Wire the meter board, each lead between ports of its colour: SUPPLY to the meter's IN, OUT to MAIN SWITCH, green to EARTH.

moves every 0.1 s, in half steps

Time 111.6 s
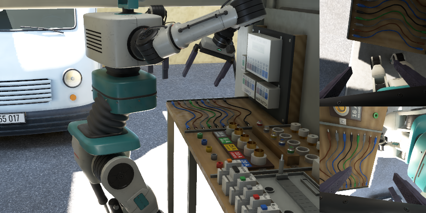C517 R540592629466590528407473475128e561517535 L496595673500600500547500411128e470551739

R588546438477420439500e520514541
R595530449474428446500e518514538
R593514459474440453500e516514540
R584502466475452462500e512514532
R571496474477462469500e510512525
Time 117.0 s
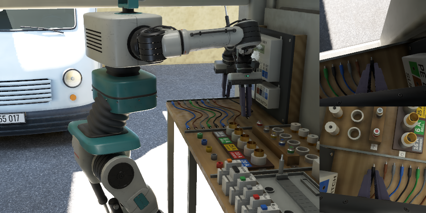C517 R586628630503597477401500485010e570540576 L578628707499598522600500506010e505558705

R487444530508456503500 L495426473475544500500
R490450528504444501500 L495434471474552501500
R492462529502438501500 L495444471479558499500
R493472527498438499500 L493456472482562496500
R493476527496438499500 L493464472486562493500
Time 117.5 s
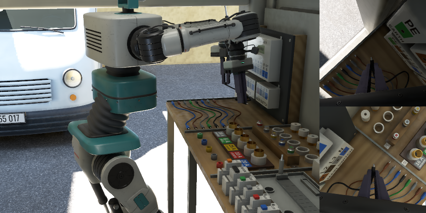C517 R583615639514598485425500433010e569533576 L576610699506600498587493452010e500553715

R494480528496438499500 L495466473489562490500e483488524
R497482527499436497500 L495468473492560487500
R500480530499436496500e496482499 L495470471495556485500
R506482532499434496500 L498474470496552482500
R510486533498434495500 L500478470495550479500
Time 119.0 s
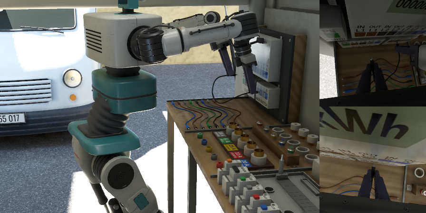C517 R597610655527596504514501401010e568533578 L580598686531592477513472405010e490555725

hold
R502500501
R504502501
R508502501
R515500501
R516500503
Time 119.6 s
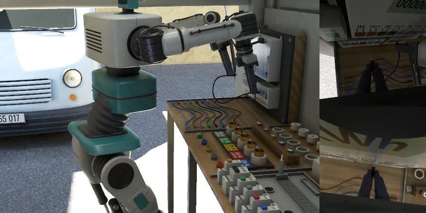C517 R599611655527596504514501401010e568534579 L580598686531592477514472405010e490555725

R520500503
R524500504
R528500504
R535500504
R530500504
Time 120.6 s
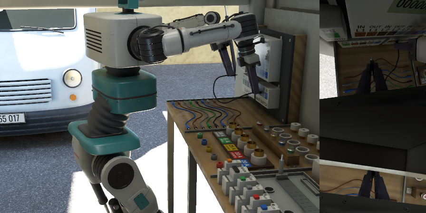C517 R601611655527596504514500401010e568534579 L580598686531592477514472405010e490555725

hold
hold
R500498500498500499510
R500498500498500499508
hold
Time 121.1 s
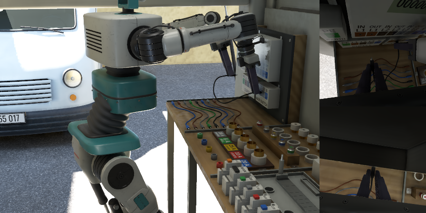C517 R601611655527596504514500401021e568534580 L580598686531592477514472405010e490555725

hold
hold
hold
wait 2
R496482501 L501486496502500501500
R488466498 L505472493503498499500
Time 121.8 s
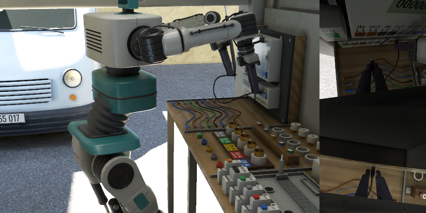C517 R601609655527596504514500401018e568533580 L580597686531592478514472405010e490555725

R479468486500506500500 L510472484505498498500
R474484472500514500500 L514480477508498496500
R468502446500528500500e503482461 L522480468507498498500
R461516425500544500500e504484453 L527476459504498499500
R457526419500558500500 L530480458499500502500
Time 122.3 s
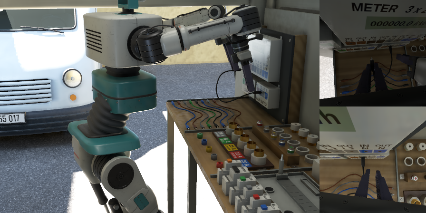C517 R593606644528596498493500400018e569528571 L585590679533593483515477404010e497550719

R456534421499562502500 L530488464494502500500
R459536437499558502500 L528494476491502501500
R465530454499550502500 L524496487493502502500
R473524469499540502500 L521498495
R478522479498532499500 L520502498
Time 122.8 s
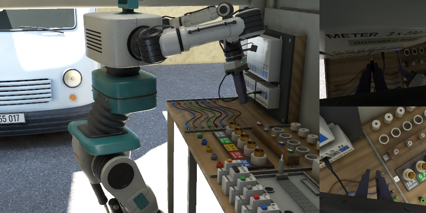C517 R582614628523596485445500416018e570530566 L592589673531592478514472405010e503548711

R481518487498526499500 L518502502
R484514492500520500500 L516502503
R491508495500512500500 L510502501
hold
hold
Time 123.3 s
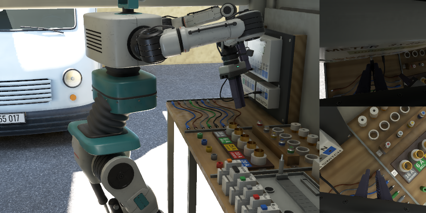C517 R579618626521596481433500426018e570532567 L595589673531592478514472405010e505547708

L499500502
hold
L500500500
hold
L503500499498502499500
L506500500
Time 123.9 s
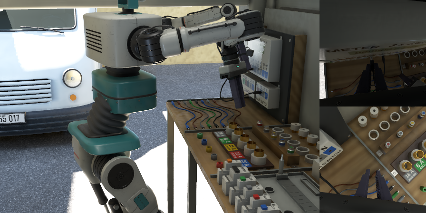C517 R579618626521596481433500426018e570532567 L595589673531592477513472405010e505547708

L512500502
L516500502
L516500502
L518500502
L524500504
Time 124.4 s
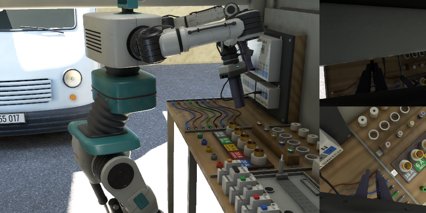C517 R579617626521596481433500426018e570532567 L598589674530593476513472405010e507546704

L528500504
L528500504
L532500505
L522500504
L510500501501498490500
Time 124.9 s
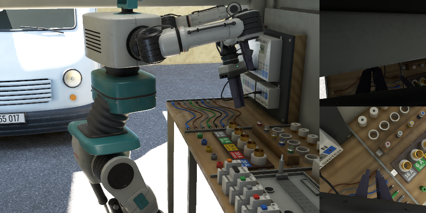C517 R579617626521596481433500426018e570532567 L599589674528593477513472405011e509544700

L502500501e487504531
L498498499
L498498499
R500500500 L498498499
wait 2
L500498500500500500510
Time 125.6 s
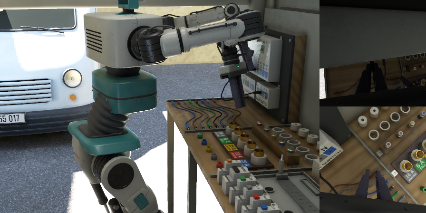C517 R579618626521596481433500426018e570532567 L599589674531592477513472405011e507545704

L500498500500500500508
hold
L500498500
hold
hold
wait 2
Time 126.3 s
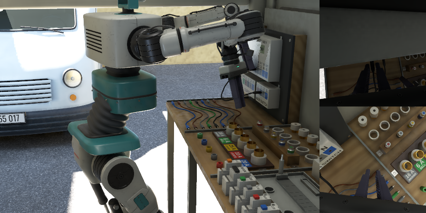C517 R579618626521596481433500426018e570532567 L599589674531592477513472405019e507545704

R498502499500514500500 L492476504
R496506499500528500500 L483456511
R492508497500534500500 L470474524496494499500
R492510497500538500500 L458510534494482500500
R494512498500538500500e500506513 L452538545496460501500
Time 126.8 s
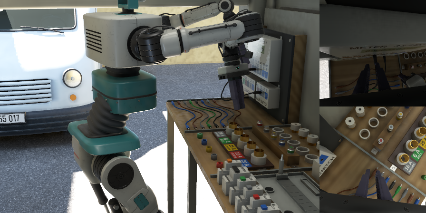C517 R578620625516596476417500445018e570534569 L593585678533592477519470407019e501546713

R494512498500536500500e499502508 L450552552499442504500
R494512498500532500500 L448554558502434507500
R496512499500528500500 L446548562504432512500
R499512497500522500500 L450546557505430515500
R496512499500518500500 L455546550507430517500e497500503
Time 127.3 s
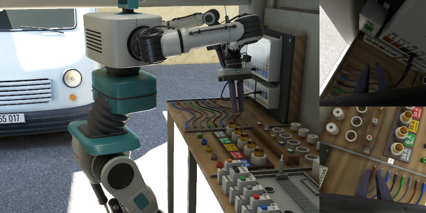C517 R577623625508596473404500471018e570535572 L578598694533594501572475435019e490553725

R498510499500514500500 L459548543506432519500
R498510499500512500500 L466550537506432519500
R498512499500512500500 L467558533506432519500
R498514499500512500500 L468564531506432519500
R498514499503510499500 L472572526507440517500
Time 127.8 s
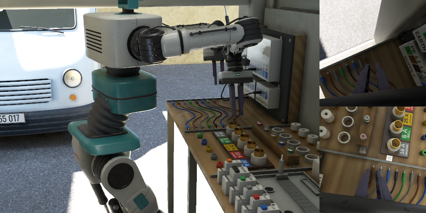C517 R576626625504596472401500484018e570538572 L568614704508598520600494493019e495556720

R500514500503508499500 L478574520507452515500
R500512500500504500500 L486566510507474509500e512522479
R500510500 L494552504508494503500
L500526500
L501508498
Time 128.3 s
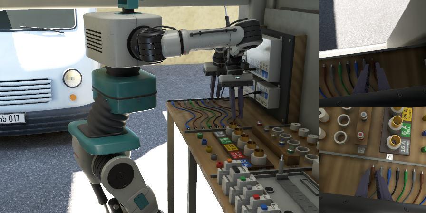C517 R576629625504596472401500488018e570539573 L565629707495596527599501515019e498562715

hold
hold
R500510500 L499508502501502498500
R501522498 L499518504501504498500
R500526500 L501524504
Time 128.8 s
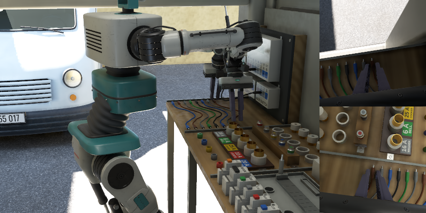C517 R576632624503596472401500487018e570540573 L565632708497596527599500513019e497563716

R500524500 L501524503
R500520500 L500518500
R500512500 L500512500
hold
R500502500
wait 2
R500502500500500500482 L500502500500500500482
hold
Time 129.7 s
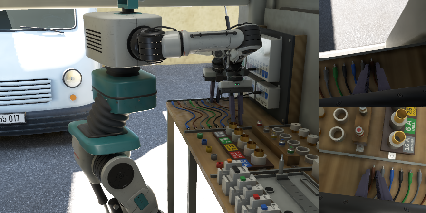C517 R576635625504596472401500487018e570543574 L565635708497596527599500513019e497565715

hold
hold
hold
hold
hold
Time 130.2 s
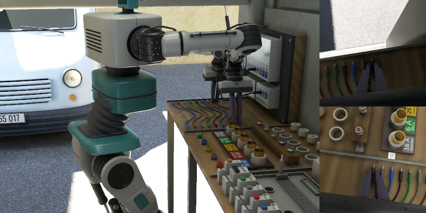C517 R576635625504596472401500487010e570543574 L565635708497596527599500513010e497565715

hold
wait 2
R500484506504500499500 L500482494498500499500
R497462514508498501500 L498462487494502500500
R484440522508484503500 L488446481488516498500
R472430526508468503500 L472444477482534496500
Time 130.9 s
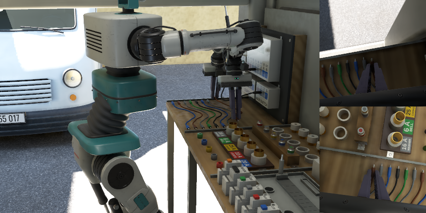C517 R574628627504597477402500482010e570539571 L564628705499597523600499508010e495563718

R467428533506450502500 L464446475480548497500e453476554
R470430538502436501500 L465450473479554499500e457482544
R478434539500432500500 L471456475481558500500e463490533
R490436541498432499500 L479460480486560497500e469486527
R504436544498432499500 L491462482489560494500
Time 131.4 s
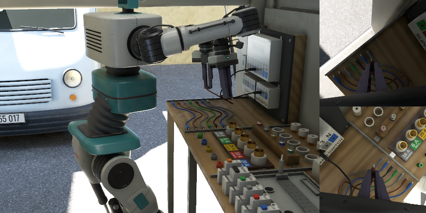C517 R568609638515598485428501431010e568529575 L556615699509599504590493457010e483558730

R517436548499432497500 L501462485490560492500
R531434556497430497500 L511462487491560490500
R544436560498430495500 L517462487494558487500
R549448564499432496500e488482521 L524466487495556483500
R553466561500436494500 L527470488498554482500
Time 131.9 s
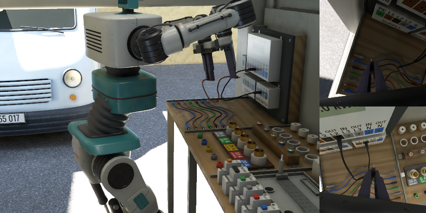C517 R577592653524597496486500401010e565522581 L559605695518598489552481417010e480556732

R555488549500450494500 L533474490498544482500
R556510535499466496500 L537478492497530484500
R555534519501482498500 L537484492497520484500
R548554508 L536486494498516487500
R537564503 L539492499500516489500
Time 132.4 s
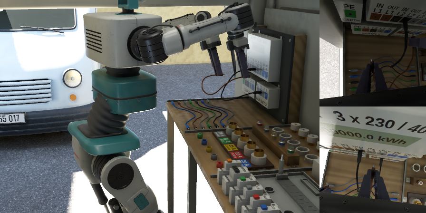C517 R590595662527596503513500401010e566528584 L567599693528594481524474407010e482556731

R529566502 L539496503499514491500
R520558503 L540498506498510493500
R512546502 L538498505499506496500
R506526502 L525498502
L508500501
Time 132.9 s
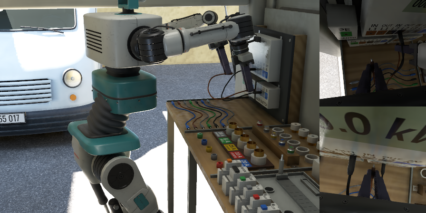C517 R597610662527596504513500401010e567536586 L578598694531592477513472405010e487556727

hold
hold
hold
R503502499
R506502500
